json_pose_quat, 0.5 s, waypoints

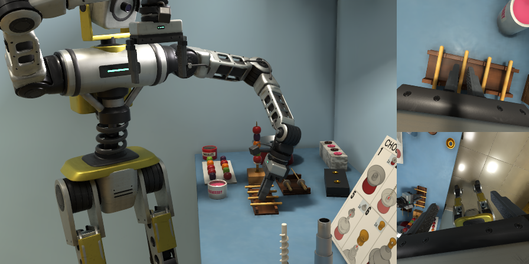R 342 1 458, 0 0 -100, 0 -100 0, 110. L 241 378 33, -21 -33 -92, -85 53 0, 17. Base. Camera 1277 -470 586, -83 50 -25, 53 85 -5
{"right": {"position": [0.342, 0.001, 0.458], "rotation": [0.000, -1.000, 0.000, 0.000], "gripper": 0.110}, "left": {"position": [0.241, 0.378, 0.033], "rotation": [0.175, 0.474, -0.858, 0.097], "gripper": 0.017}, "base": [0.000, 0.000, 0.000]}

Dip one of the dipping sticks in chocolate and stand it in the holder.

{"right": {"position": [0.342, 0.000, 0.458]}, "left": {"position": [0.240, 0.376, 0.030], "gripper": 0.008}}
